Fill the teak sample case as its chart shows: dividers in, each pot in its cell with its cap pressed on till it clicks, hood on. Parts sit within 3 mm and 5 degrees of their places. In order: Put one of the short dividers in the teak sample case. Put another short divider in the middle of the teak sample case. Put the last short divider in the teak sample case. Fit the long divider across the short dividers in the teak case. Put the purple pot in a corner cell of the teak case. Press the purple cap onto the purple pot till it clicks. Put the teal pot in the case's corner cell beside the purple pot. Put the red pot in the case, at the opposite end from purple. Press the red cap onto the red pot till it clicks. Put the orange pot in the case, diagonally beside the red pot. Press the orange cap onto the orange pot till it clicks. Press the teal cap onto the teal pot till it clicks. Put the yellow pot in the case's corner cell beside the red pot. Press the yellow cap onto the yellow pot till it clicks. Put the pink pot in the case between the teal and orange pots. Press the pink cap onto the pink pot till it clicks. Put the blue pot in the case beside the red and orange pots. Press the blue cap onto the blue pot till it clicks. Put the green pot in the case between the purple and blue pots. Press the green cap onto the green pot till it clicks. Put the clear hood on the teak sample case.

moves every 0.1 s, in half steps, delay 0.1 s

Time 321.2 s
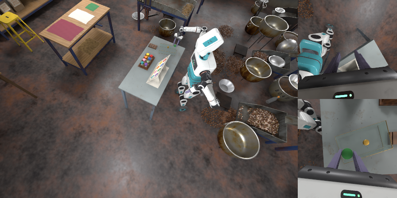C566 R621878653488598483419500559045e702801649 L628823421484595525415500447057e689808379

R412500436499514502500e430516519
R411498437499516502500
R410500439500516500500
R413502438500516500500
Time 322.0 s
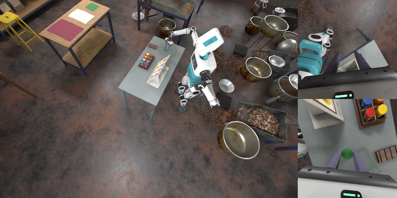C566 R582878626484598485436501576045e666808653 L628823421484595525415500447057e690808379

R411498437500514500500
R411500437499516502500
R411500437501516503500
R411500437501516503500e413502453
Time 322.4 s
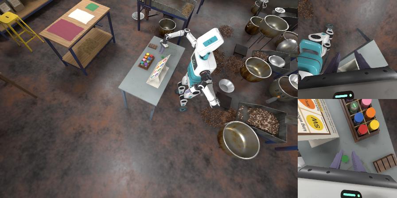C566 R565878614483598487443501582036e645812647 L628823421484595525415500447057e689808379

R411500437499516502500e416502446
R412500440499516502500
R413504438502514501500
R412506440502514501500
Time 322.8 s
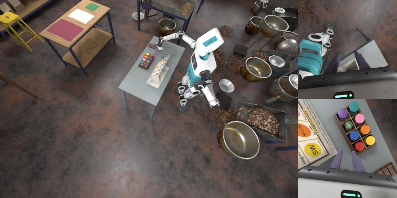C566 R543878598481598489455501589036e625813635 L628823421484595525415500447057e689808379

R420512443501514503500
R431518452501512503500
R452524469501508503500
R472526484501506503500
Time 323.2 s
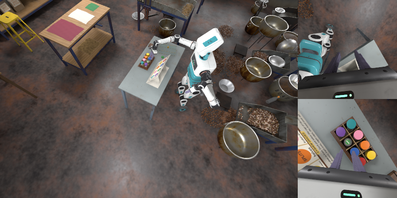C566 R526881586481598492465501594036e610815617 L628823421484595525415500447057e689808379

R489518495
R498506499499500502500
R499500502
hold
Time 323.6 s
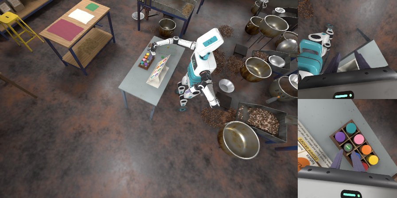C566 R523885583480598493467500594036e607816612 L628823421484595525415500447057e689808379

hold
R508490506
R522482515500498500528
R544488531500494500500
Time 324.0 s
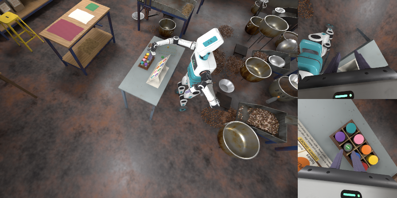C566 R523884583480598493467500594036e608816613 L628823421484595525415500447057e689808379

R565504546500492500500
R577518555500492500500
R580522557498490499500
R583526556499490497500
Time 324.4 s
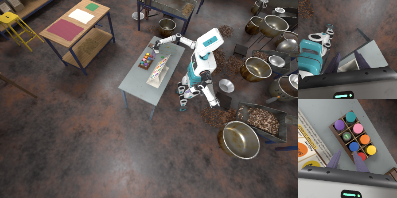C566 R536884593479597492462499593061e619816628 L628823421484595526415500447057e689808379

R583528556499490497500
R581528555499490497500
R581528555501492498500
R581530555500492500500
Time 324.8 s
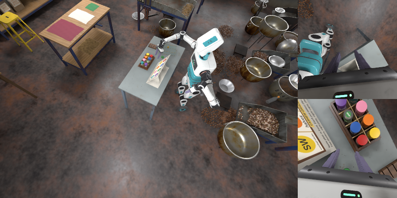C566 R553889605480597490455500589064e635817642 L628823421484595526415500447057e689808379

R579532554498490499500
R570530550499490497500
R560530542501492498500
R544528531
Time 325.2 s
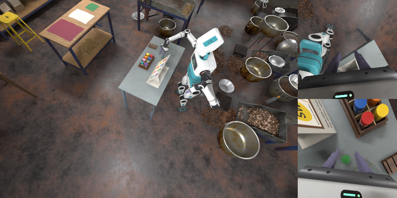C566 R570896617481597489449500586064e652815650 L628823421484595525415500447057e689808379

R527524520500498500500
R512514507
hold
hold
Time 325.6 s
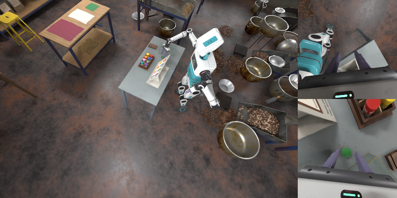C566 R577901621481597488447500585064e658813652 L628823421484595525415500447057e689808379

R499514497
R500530496
R502534496
R501528498
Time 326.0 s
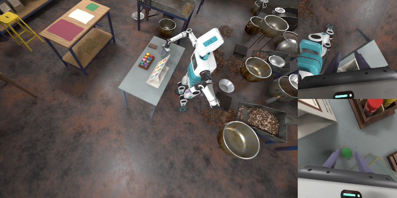C566 R577903621481598488447500585064e657814651 L628823421484595525415500447057e689808379

R498516499
R500506500
hold
R502500501501500498472
